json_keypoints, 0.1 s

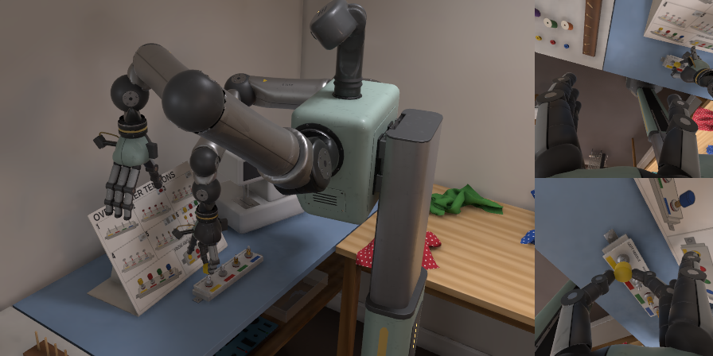R 395 69 92, 0 0 -100, 77 -63 0, 21, tips 0 -21 145, 23 87 141, 0 17 146, -23 78 145. L 409 341 429, 0 0 -100, 0 -100 0, 126, tips 0 76 145, 23 -74 147, 0 -74 147, -23 -74 147. Base. Camera -324 1325 1047, 36 -83 -43, -91 -41 2
{"right": {"points": [394.9, 68.6, 212.0, 379.3, 82.0, 92.0, 411.1, 56.0, 92.0], "thumb": [0.0, -21.4, 144.6], "index": [23.0, 87.0, 141.4], "middle": [0.0, 17.4, 146.2], "ring": [-23.0, 77.9, 144.8]}, "left": {"points": [409.6, 340.9, 548.5, 409.4, 267.7, 428.6, 409.3, 413.8, 428.5], "thumb": [0.0, 75.7, 144.9], "index": [23.0, -74.0, 146.6], "middle": [0.0, -74.0, 146.6], "ring": [-23.0, -74.0, 146.6]}, "base": [0.0, 0.0, 0.000]}

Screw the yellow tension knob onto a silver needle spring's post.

{"right": {"points": [395.9, 67.6, 209.3, 386.2, 76.2, 89.3, 406.3, 59.7, 89.3], "thumb": [0.0, -12.9, 141.9], "index": [23.0, 89.0, 140.0], "middle": [0.0, 3.6, 141.2], "ring": [-23.0, 77.5, 145.0]}, "left": {"points": [409.5, 341.1, 548.5, 409.3, 267.9, 428.5, 409.2, 414.0, 428.4]}, "base": [0.1, 0.0, 0.000]}
